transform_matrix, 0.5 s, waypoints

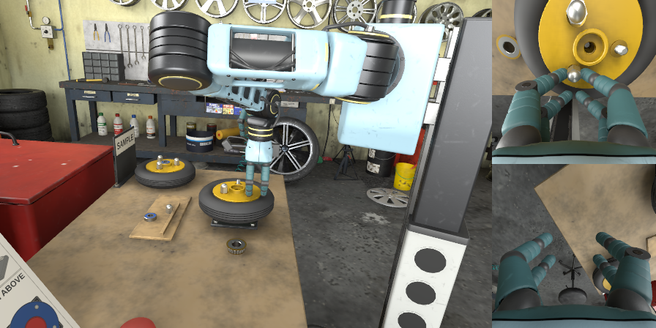R 445 -167 171, 0 0 -100, 3 100 0, 58, tips 18 -37 131, 19 37 131, -19 37 131, -19 -37 131. L 296 103 97, 0 0 -100, 43 -90 0, 14, tips 19 15 131, 19 -15 131, -19 -9 130, -19 10 130. Base. Camera -8 779 426, 42 -84 -34, -89 -46 5
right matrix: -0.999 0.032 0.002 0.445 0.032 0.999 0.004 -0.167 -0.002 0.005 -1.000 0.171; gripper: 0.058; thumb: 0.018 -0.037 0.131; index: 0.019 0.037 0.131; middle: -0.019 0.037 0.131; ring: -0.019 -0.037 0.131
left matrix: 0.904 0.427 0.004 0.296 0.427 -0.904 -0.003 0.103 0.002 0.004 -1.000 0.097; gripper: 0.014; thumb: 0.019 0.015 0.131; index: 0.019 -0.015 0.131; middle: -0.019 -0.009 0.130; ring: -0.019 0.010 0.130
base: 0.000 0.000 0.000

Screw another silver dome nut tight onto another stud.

right matrix: -0.999 0.032 0.002 0.445 0.032 0.999 0.004 -0.167 -0.001 0.004 -1.000 0.171; thumb: 0.019 -0.038 0.131; index: 0.019 0.038 0.131; middle: -0.019 0.038 0.131; ring: -0.019 -0.038 0.131
left matrix: 0.910 -0.414 -0.003 0.296 -0.414 -0.910 -0.003 0.119 -0.001 0.004 -1.000 0.097; gripper: 0.000; thumb: 0.019 -0.020 0.108; index: 0.019 0.031 0.093; middle: -0.019 0.032 0.094; ring: -0.019 -0.031 0.095
